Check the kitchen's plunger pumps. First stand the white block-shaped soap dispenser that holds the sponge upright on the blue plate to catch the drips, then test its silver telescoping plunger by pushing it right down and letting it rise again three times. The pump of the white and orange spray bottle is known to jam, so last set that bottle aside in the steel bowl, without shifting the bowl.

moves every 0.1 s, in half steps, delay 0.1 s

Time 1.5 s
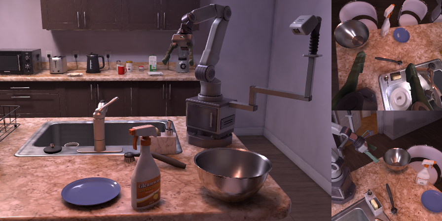C515 R511542593477578442408501538100

hold
R502510503507494503500
R504524509514484507500
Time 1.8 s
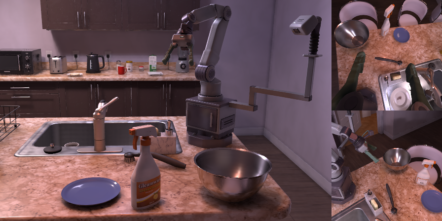C515 R511543593477579443407499537100

R505540516525468513500
R506550520532454517500
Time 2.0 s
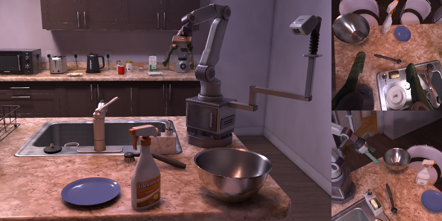C515 R512546594478581446405495530100

R506554520538442518500
R505554518538436518500
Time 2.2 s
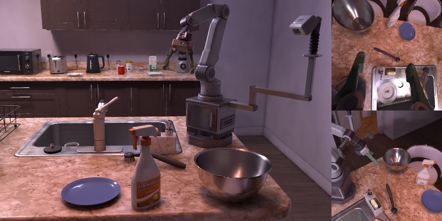C515 R513553597484588456401484503100

R503550515537434517500
R501546513538432514500
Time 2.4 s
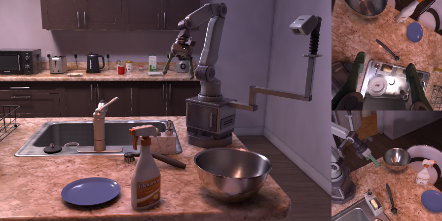C515 R513557598487592462403480483100

R500542512535430511500
R499540510533430507496
